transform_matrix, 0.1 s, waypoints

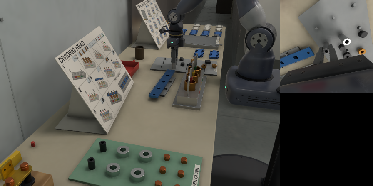R 439 -84 56, -1 1 -100, -17 -98 0, 19. Base. Camera 229 1251 551, 25 -85 -46, -96 -28 -1
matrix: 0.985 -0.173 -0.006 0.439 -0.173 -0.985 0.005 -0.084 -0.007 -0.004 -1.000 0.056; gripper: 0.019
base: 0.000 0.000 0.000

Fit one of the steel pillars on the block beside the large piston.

matrix: 0.985 -0.173 -0.011 0.426 -0.173 -0.985 -0.001 -0.077 -0.010 0.003 -1.000 0.116; gripper: 0.010
base: 0.000 -0.001 0.000
